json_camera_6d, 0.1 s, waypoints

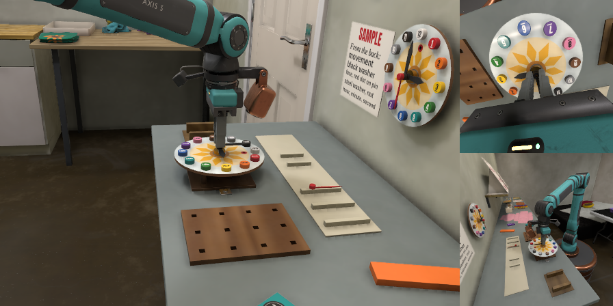R -22 -28 878, -4 91 42, -18 -41 89, 12. Base. Camera 414, 5 -91 -41
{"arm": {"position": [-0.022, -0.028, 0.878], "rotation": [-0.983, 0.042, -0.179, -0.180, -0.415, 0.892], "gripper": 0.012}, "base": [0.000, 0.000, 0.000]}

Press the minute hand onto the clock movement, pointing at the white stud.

{"arm": {"position": [-0.023, -0.021, 0.881], "rotation": [-0.981, 0.033, -0.191, -0.187, -0.411, 0.892], "gripper": 0.000}, "base": [0.000, 0.000, 0.000]}
